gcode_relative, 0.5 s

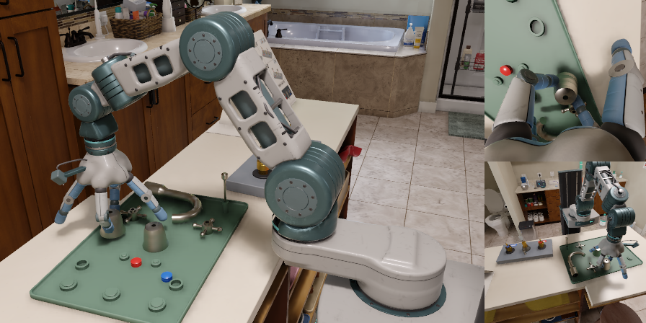R 642 -21 47, 0 0 -100, 39 -92 0, 38, tips 0 -29 156, 107 0 151, 0 28 156, -107 0 151. Base. Camera 83 696 589, 31 -85 -43, -94 -34 -1

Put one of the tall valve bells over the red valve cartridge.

G91 G1 X-33.9 Y-47.0 Z70.9 A0.0 B0.0 C0.0 S23.2
M100 (index) -5.2 0.0 2.9
M100 (ring) 5.2 0.0 2.9
